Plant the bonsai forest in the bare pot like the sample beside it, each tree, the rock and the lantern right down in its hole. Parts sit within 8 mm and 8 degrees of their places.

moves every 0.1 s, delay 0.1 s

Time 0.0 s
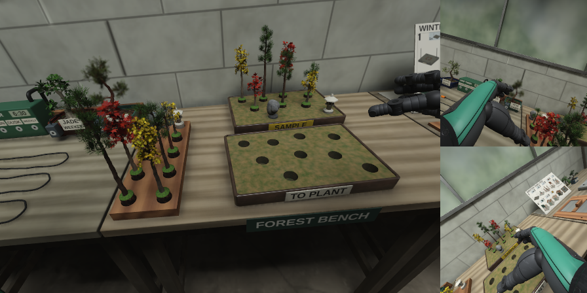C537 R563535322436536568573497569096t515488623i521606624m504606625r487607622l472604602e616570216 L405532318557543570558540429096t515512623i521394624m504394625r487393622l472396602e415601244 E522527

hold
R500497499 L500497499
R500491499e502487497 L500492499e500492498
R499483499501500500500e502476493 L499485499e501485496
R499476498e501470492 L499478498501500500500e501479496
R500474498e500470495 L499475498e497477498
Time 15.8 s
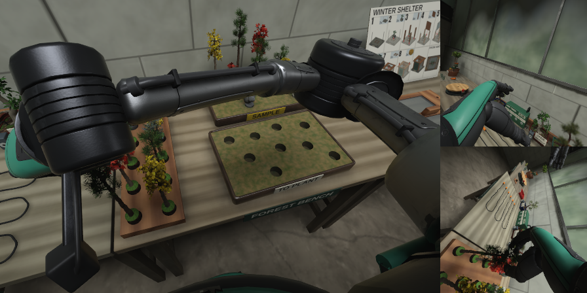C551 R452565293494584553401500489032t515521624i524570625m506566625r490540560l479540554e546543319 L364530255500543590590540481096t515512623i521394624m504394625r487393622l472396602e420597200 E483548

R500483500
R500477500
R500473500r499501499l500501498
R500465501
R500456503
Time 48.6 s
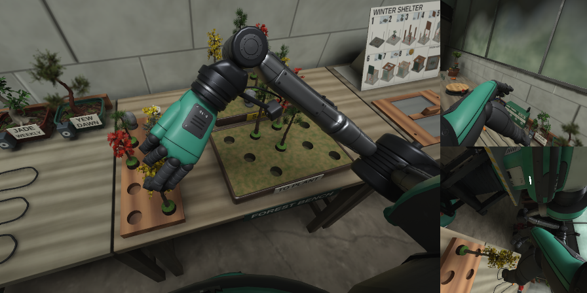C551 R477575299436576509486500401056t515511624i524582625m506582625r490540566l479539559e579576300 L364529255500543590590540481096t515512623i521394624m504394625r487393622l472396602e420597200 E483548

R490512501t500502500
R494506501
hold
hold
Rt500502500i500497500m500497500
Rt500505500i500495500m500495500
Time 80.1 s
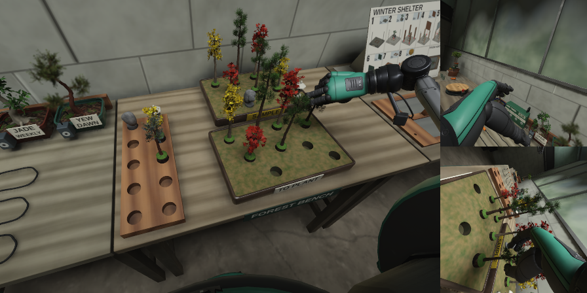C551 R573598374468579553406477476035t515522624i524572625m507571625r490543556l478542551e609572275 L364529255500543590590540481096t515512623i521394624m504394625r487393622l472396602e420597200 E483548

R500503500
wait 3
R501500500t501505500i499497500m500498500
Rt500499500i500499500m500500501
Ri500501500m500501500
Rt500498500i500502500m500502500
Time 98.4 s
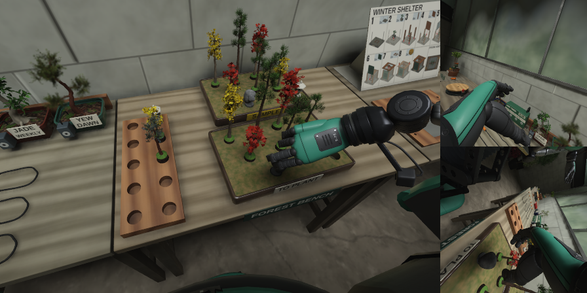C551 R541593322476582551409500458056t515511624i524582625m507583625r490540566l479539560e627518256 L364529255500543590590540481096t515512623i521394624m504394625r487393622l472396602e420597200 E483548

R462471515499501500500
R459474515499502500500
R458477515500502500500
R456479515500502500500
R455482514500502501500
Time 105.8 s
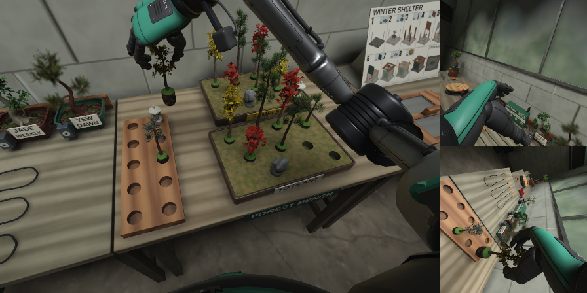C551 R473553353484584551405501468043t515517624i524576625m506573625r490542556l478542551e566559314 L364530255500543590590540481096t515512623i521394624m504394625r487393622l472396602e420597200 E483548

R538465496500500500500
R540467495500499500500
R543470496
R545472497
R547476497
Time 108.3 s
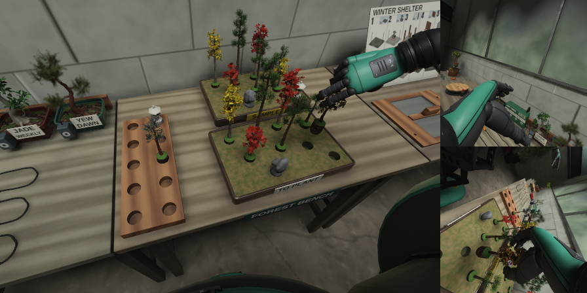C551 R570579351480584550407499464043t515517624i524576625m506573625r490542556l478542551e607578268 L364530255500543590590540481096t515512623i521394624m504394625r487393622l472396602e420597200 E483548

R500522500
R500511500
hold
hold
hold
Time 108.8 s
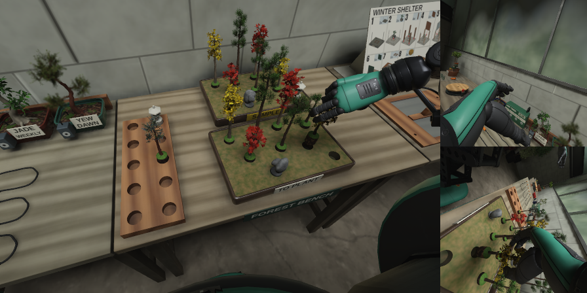C551 R571589351480585550407500464043t515517624i524576625m506573625r490542556l478542551e606581265 L364530255500543590590540481096t515512623i521394624m504394625r487393622l472396602e420597200 E483548

hold
R501501501
R502502502
R501506502
R500511501
R500514500t502512498i498494499r500501500
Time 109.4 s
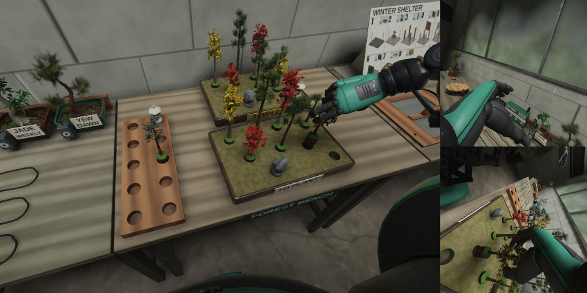C551 R571591352480585550407500464043t515517624i524576625m506573625r490542556l478542551e606581265 L364530255500543590590540481096t515512623i521394624m504394625r487393622l472396602e420597200 E483548

R500515500
R500514500
R500512499
R500509500
R500505500
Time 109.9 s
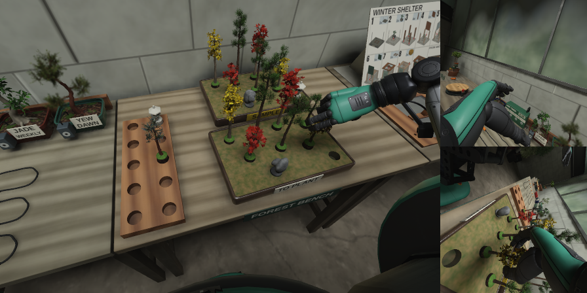C551 R571598352480585550407500464043t516517624i522576625m506573625r490543556l478542551e604583263 L364530255500543590590540481096t515512623i521394624m504394625r487393622l472396602e420597200 E483548

R500502500
Rt500512499i500494500m501495499
hold
hold
R500500500t500506499i500497499m500497499
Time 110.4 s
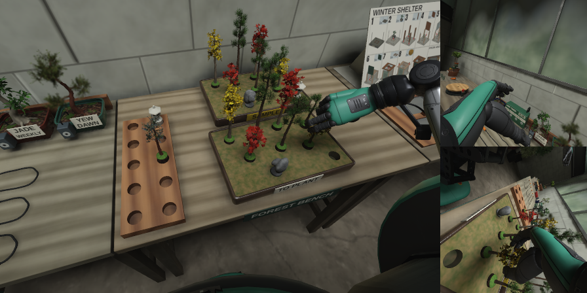C551 R571599352480585550407500464043t516517625i523576626m507573625r490543556l478542551e604584262 L364530255500543590590540481096t515512623i521394624m504394625r487393622l472396602e420597200 E483548

Rt500500499i500500499m499500500
R500500500t500499500i500501500m499501500
Rt500499500i500502500m500502500
Rt500498500i500502500m500502500
Rt501497500i499503500m500503500
Rt500496500i500504500m500507500r500498503l500499503
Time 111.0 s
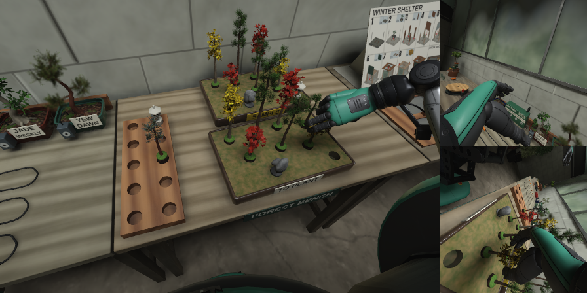C551 R571599352480585550407500464047t515514624i523579625m506575625r490543556l478542551e604584262 L364530255500543590590540481096t515512623i521394624m504394625r487393622l472396602e420597200 E483548

Rt500498500r500497504
Ri501501500r500500505l501498506
Ri501500500r500500503l500499504
R500498499r500500502l500500503
R502492495r500500502l500500502
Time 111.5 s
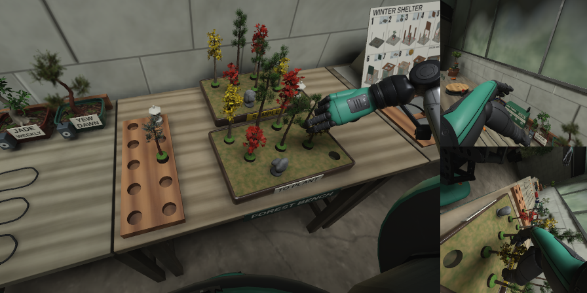C551 R571599352480585550407500464055t516512624i523582625m506582625r490541561l478540556e604584262 L364530255500543590590540481096t515512623i521394624m504394625r487393622l472396602e420597200 E483548

R504484491r500500502
R505478487r500500502
R504474484r500500502l501500501
R499473480r500500502
R490476477499501500500
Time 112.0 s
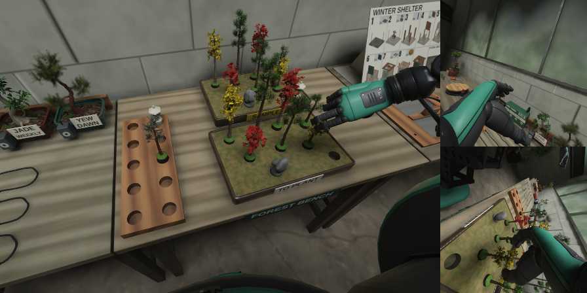C551 R573590347480584550407500464056t516511624i524582625m506582625r490541564l478540558e606583260 L364530255500543590590540481096t515512623i521394624m504394625r487393622l472396602e420597200 E483548

R475479478498505500500r500499501l500499501
R462483481496510500500r500499501
R453487486496512501500
R448491492496513501500
R446493498495513501500
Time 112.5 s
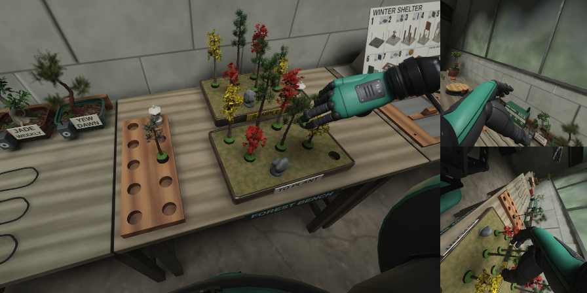C551 R558580336487587548403498476056t516511624i524582625m506582625r490540566l478539560e604585257 L364530255500543590590540481096t515512623i521394624m504394625r487393622l472396602e420597200 E483548

R446495502495512501500
R446498505496512502500
R446499508496512502500
R446500511496512501500e484496541
R447501513497512501500e473501542
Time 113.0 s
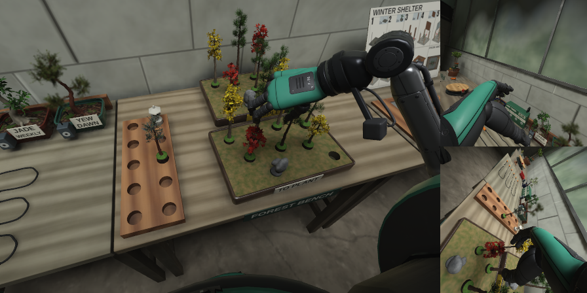C551 R529578336496591542400496499056t516511624i524582625m506582625r490540566l478539560e603581270 L364530255500543590590540481096t515512623i521394624m504394625r487393622l472396602e420597200 E483548

R447503515497512501500e464505539
R448504516496511501500e457506535
R448504518496511502500e453505531
R449506519497511501500e452504526
R450508521497511501500
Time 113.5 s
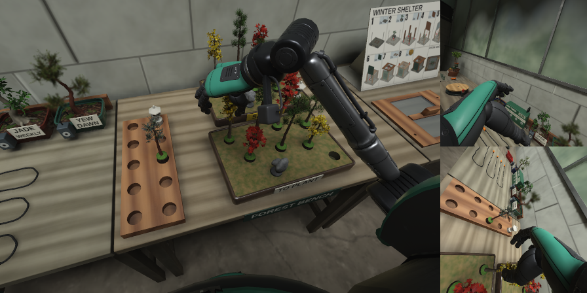C551 R501579343504594535402496521056t516511624i524582625m506582625r490540566l478539560e583583291 L364530255500543590590540481096t515512623i521394624m504394625r487393622l472396602e420597200 E483548

R450508522497510501500
R451510523497510501500
R452511525497510500500
R454513526497510500500
R454514527498509501500e460484512
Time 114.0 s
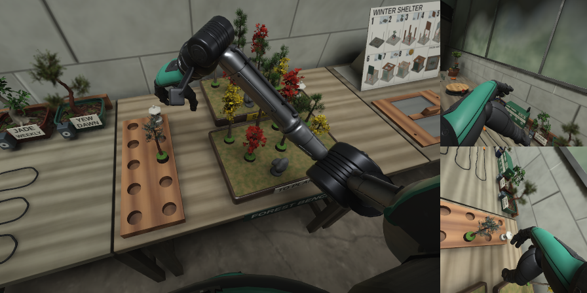C551 R475584354509596527409497540056t516511624i524582625m506582625r490540566l478539560e557581301 L364530255500543590590540481096t515512623i521394624m504394625r487393622l472396602e420597200 E483548

R456516529498509501500e468475517
R460518531498508500500e469472516
R467521530498507500500e468478508
R473522526499505501500
R483520519
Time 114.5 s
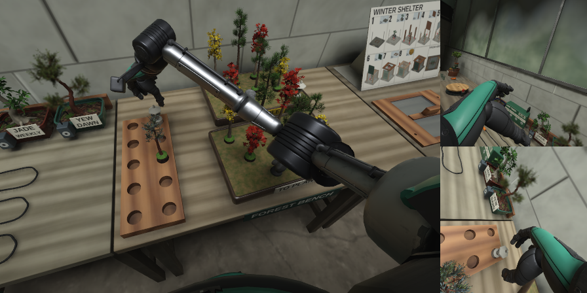C551 R452592369512597520416500554056t516511624i524582625m506582625r490540566l478539560e538569307 L364529254500543590590540481096t515512623i521394624m504394625r487393622l472396602e420597200 E483548

R493517512501501500500
R499511506
hold
hold
R501500501
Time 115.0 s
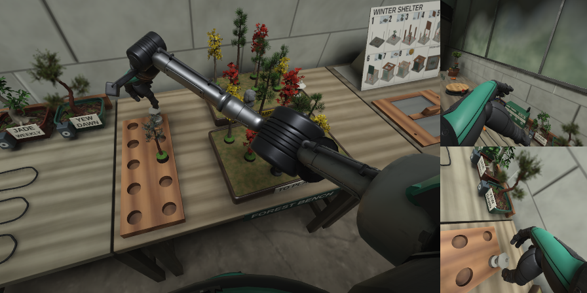C551 R447599375512597520418499557056t516511624i524582625m506582625r490540566l478539560e531566307 L364529255500543590590540481096t515512623i521394624m504394625r487393622l472396602e420597200 E483548

hold
hold
hold
R501508502
R502517504
R503523505
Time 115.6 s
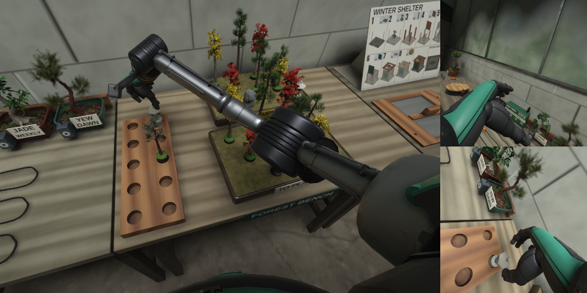C551 R447601376512597520418499557056t516511624i524582625m506582625r490540566l478539560e531567307 L364529255500543590590540481096t515512623i521394624m504394625r487393622l472396602e420597200 E483548

R503524505t499501500
R503521504t500505500i500498500m500498500r500500499l501500499
R502516503t500502500r500501500l501500500
R501508501t500504500i500498500m500498500r500500499
Rt500499500r500500501
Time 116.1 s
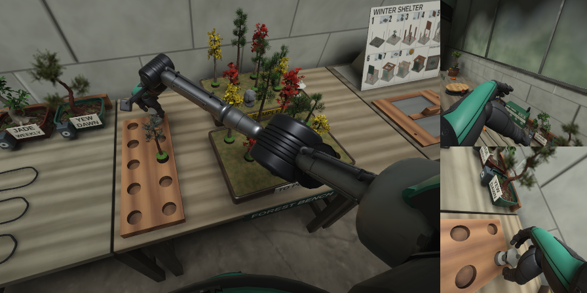C551 R449612378513597520418499557051t515514624i524580625m506581625r490540566l479539559e531569305 L364529255500543590590540481096t515512623i521394624m504394625r487393622l472396602e420597200 E483548

hold
Rt500502500i500497500m500497500
R500500500t500505500i500495500m500495500
Ri500495500m500495500
Rt500504500i500495500m500495500
Rt500504500i500495500m500495500
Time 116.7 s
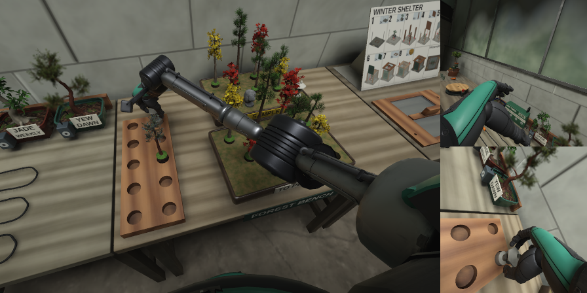C551 R449612378512597520417499557041t515519624i524575625m506575625r490540566l479539560e531569305 L364529255500543590590540481096t515512623i521394624m504394625r487393622l472396602e420597200 E483548

Ri500495500m500495500
Rt500504500i500495500m500495500
Rt500504500i500495500m500495500
Rt499504500i500495500m500495500
Rt499504500i500495500m500495500
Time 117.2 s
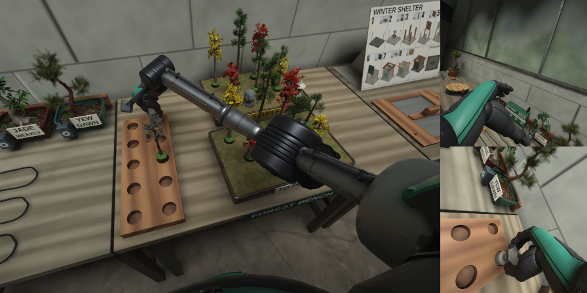C551 R449612378512597520417499556028t516524624i524567625m506567625r490540566l479539560e531569305 L364529255500543590590540481096t515512623i521394624m504394625r487393622l472396602e420597200 E483548

Rt500504500i500495500m500495500
Rt500499500i500499500m500495500
Rt500499500m500495500
Rt500503499i500498499m500499499
Rt501509498i499496499m500499499r500500499l500501499
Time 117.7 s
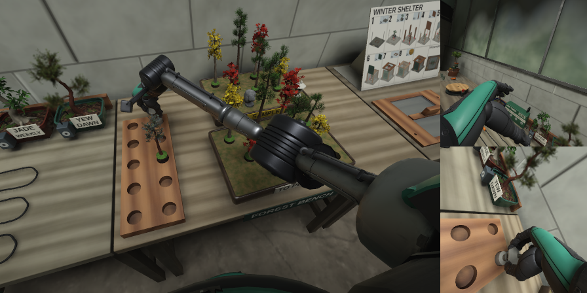C551 R449612378512597520417499556024t515524625i524564625m506561626r490540566l479539560e531569305 L364529255500543590590540481096t515512623i521394624m504394625r487393622l472396602e420597200 E483548

Rt501512498i499495499m500498498r500500497l500500497
Rt501510498m500496498
Rr500500497l501500497
Ri499494498r500500497l501501497
Rt500508498r500500497
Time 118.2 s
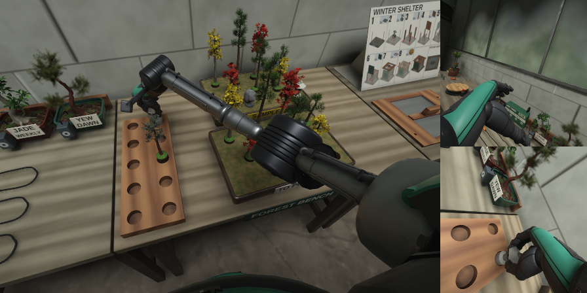C551 R449612378512597520417499556021t515527624i524564626m506562625r490540563l479539556e531569305 L364529255500543590590540481096t515512623i521394624m504394625r487393622l472396602e420597200 E483548

Rr500500497l500500498
R500498500t500509498r500500497l500500498
R500492500l500500498
R500484500m500495498r500501498l500501498
R501477500t501510498r500501498
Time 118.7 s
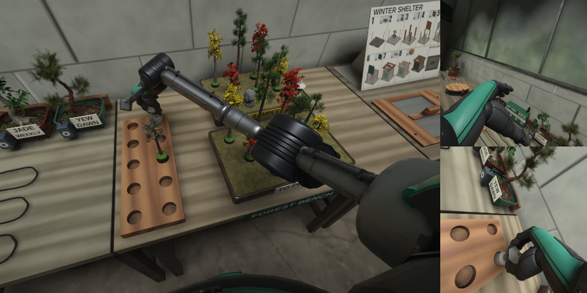C551 R449610378512597520417499556020t514527624i523563625m506562625r490540559l479540553e531569305 L364529254500543590590540481096t515512623i521394624m504394625r487393622l472396602e420597200 E483548

R502473501i499494499l500501499
R506466502t501511498r499501499l500501499
R511460503
R518456504r500501499
R524455504499501500500
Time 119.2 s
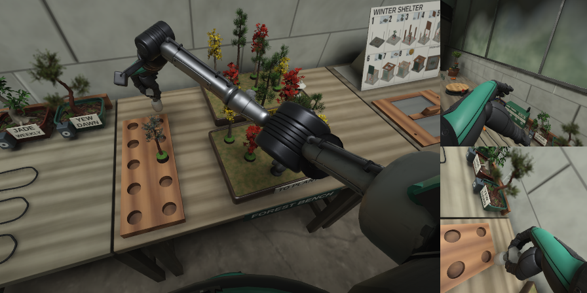C551 R452592379512597520417499556020t515527624i523564626m506562625r490541557l478541551e533565308 L364529255500543590590540481096t515512623i521394624m504394625r487393622l472396602e420597200 E483548

R528456503499502500500
R531457503500503500500i499493498r499501499
R533459502500504500500e521489509
R535462502499505500500
R538463501499506500500
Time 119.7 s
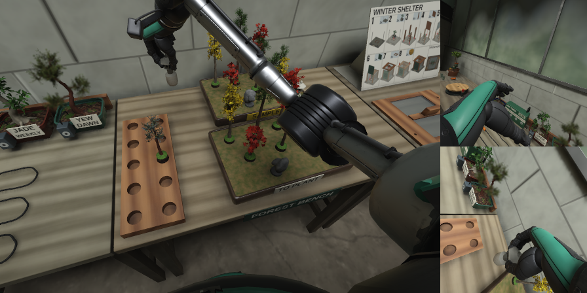C551 R469570380513597519421499561020t515527624i523563626m506562625r490542556l478541551e543561313 L364529255500543590590540481096t515512623i521394624m504394625r487393622l472396602e420597200 E483548

R540466499500507500500
R541467498500507500500
R543469497499507499500
R544471496499508499500
R545474495500508500500
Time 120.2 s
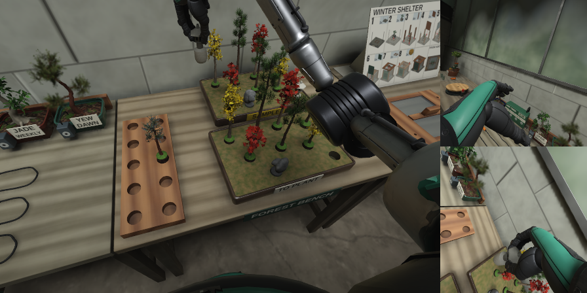C551 R491552379515597517429499570020t515527624i524563625m506562625r489542556l478541551e555557316 L364530255500543590590540481096t515512623i521394624m504394625r487393622l472396602e420597200 E483548

R546477493500508500500
R548479492499509499500
R548481491499510499500
R549484490500510500500e533493495
R550488489500510500500e545487491
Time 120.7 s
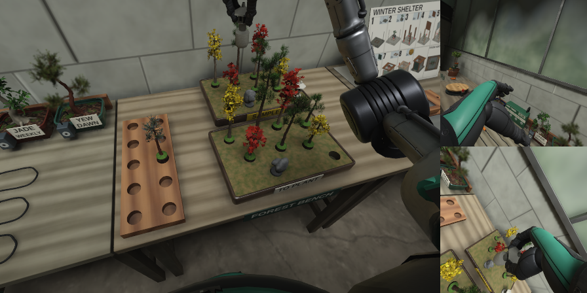C551 R516540375517597515441498581020t515527624i524563625m506562625r489542556l478541551e568554315 L364530255500543590590540481096t515512623i521394624m504394625r487393622l472396602e420597200 E483548

R550490488499510500500e552481487
R550494486499511500500e554479481
R550497484499511500500e550484476
R549501483499511500500e543492472
R547506483500511500500
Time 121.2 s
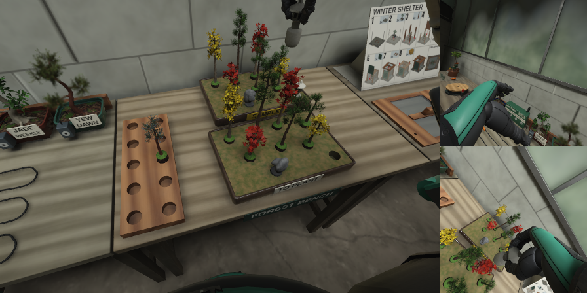C551 R544537368520598510459499591020t515527624i524563625m506562625r489542556l478541551e595546306 L364529254500543590590540481096t515512623i521394624m504394625r487393622l472396602e420597200 E483548

R546512482500511500500
R544515482499511499500e538494460
R535514485499509499500e529491465
R524513488500507500500e522488469
R518512490500506500500e516493474
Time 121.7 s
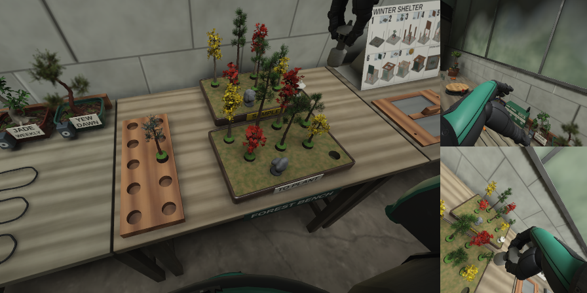C551 R566545359521598506476499597020t515527624i524563625m506562625r489542556l478541551e615543287 L364529255500543590590540481096t515512623i521394624m504394625r487393622l472396602e420597200 E483548

R517514490499505499500e506512485
R522523488499507499500e499539486
R529534484500509500500e494552479
R530540482500510500500e493552470
R526544482499509499500
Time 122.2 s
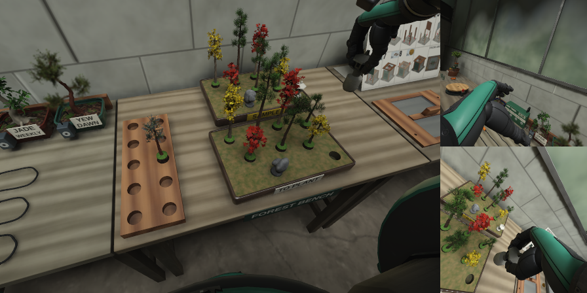C551 R578557352521598504490498599020t515527624i524563625m506562625r489542556l478541551e618555275 L364530255500543590590540481096t515512623i521394624m504394625r487393622l472396602e420597200 E483548

R520547484499508499500
R514549487499507499500
R510550489499505499500
R507550491500503499500
R504547493500502500500
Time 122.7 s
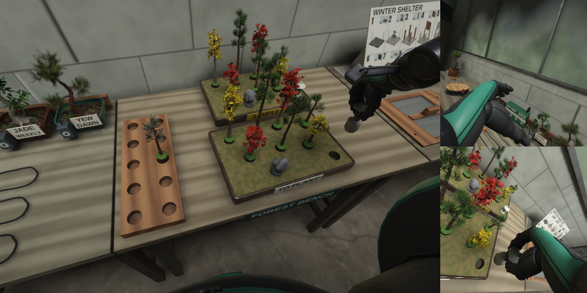C551 R587583345522598500502499600020t515527624i524563625m506562625r489542556l478541551e613576257 L364530255500543590590540481096t515512623i521394624m504394625r487393622l472396602e420597200 E483548

R501542495t502511498r500501500
R500532497e496504483
R500523499
R500512499
hold
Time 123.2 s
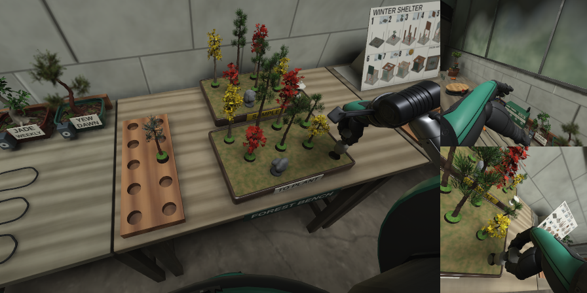C551 R588602343522598500503499600020t515527625i524563626m506562625r490543556l478541551e609581245 L364530255500543590590540481096t515512623i521394624m504394625r487393622l472396602e420597200 E483548

hold
hold
hold
R499506501
R498513501
R499516500
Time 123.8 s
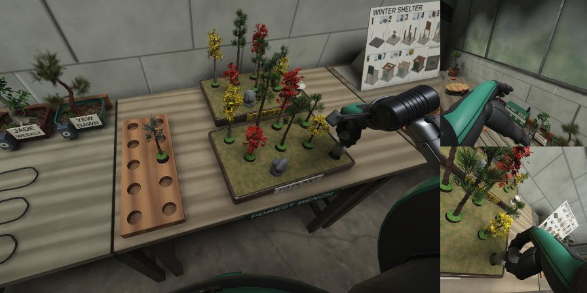C551 R587604343522598500503499600020t515527625i524563626m506562625r490543556l478541551e608581244 L364530255500543590590540481096t515512623i521394624m504394625r487393622l472396602e420597200 E483548

R500516500
R500514500
R499512500
R500509500
R500505500
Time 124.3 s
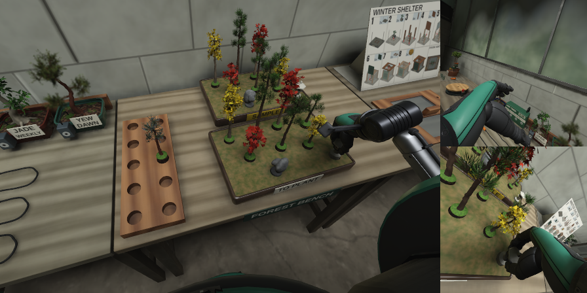C551 R587612343521598500503499600020t515527625i524563626m506562625r490543556l478541551e607583242 L364530255500543590590540481096t515512623i521394624m504394625r487393622l472396602e420597200 E483548

R500502500
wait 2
Rt500506499i500496499m500498500
Rt500499500i500499500m500499500
Ri500501500m500501500
Rt500499500i500502500m500502500
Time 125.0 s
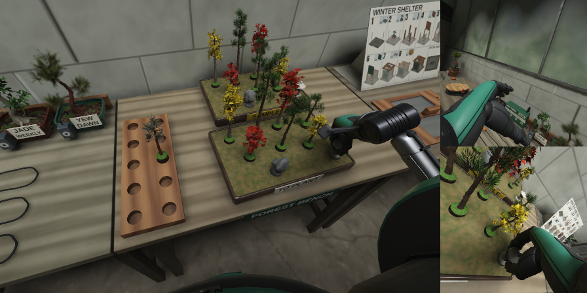C551 R587612343522598500503499600021t515526625i524564626m506562625r490543556l478541551e607583241 L364530255500543590590540481096t515512623i521394624m504394625r487393622l472396602e420597200 E483548

Rt500499500i500503500m500503500
Rt500498500i500503500m500503500
Rt500492500i500509500m500512500r500498503l500500502
Rt500488500i500513500m500515500r500497504l500499503
Rt500487500i500514500m500515500r500498507l501498506
